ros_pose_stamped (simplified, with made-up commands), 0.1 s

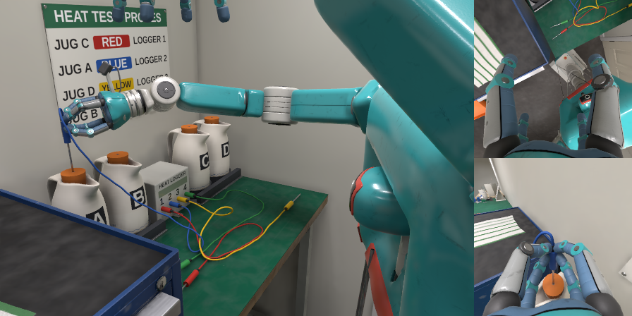R 719 -211 336, 75 64 -18, 35 -61 -71, 11, tips 0 -10 122, 10 0 122, 0 14 123, -14 0 123. L 418 -37 543, 0 0 -100, 0 -100 0, 126, tips 0 73 123, 73 0 123, 0 -73 123, -73 0 123. Base. Camera 230 468 532, 18 -92 -34, -98 -19 0
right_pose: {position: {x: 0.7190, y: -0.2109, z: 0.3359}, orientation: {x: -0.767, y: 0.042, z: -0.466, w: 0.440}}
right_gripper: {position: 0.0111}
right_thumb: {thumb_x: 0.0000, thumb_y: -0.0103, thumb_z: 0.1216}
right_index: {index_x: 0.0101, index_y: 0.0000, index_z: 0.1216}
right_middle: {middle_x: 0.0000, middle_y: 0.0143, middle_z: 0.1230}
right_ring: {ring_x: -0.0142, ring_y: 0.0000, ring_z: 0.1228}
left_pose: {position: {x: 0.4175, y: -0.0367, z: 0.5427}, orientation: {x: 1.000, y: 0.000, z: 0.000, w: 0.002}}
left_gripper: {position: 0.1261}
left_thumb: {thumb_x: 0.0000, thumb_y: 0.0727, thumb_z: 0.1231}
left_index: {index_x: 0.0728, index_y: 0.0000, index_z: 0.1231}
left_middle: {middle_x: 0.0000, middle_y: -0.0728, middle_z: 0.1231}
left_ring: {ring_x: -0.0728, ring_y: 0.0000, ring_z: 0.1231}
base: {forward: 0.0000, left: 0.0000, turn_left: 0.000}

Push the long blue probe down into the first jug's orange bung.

right_pose: {position: {x: 0.7190, y: -0.2111, z: 0.3158}, orientation: {x: -0.767, y: 0.043, z: -0.465, w: 0.440}}
right_gripper: {position: 0.0000}
right_thumb: {thumb_x: 0.0000, thumb_y: 0.0013, thumb_z: 0.1143}
right_index: {index_x: -0.0076, index_y: 0.0000, index_z: 0.1102}
right_middle: {middle_x: 0.0000, middle_y: -0.0077, middle_z: 0.1095}
right_ring: {ring_x: 0.0077, ring_y: 0.0000, ring_z: 0.1100}
left_pose: {position: {x: 0.4175, y: -0.0367, z: 0.5426}, orientation: {x: 1.000, y: 0.000, z: 0.000, w: 0.002}}
